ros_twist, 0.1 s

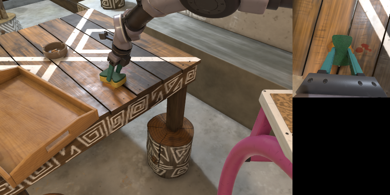R 689 589 27, 22 32 -92, 83 -56 0, 39. Camera -81 408 570, 76 5 -65, 5 -100 -2

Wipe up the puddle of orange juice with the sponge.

twist: {linear: {x: -0.024, y: 0.020, z: -0.021}, angular: {x: 0.00, y: 0.00, z: 0.00}}
gripper: {position: 0.034}
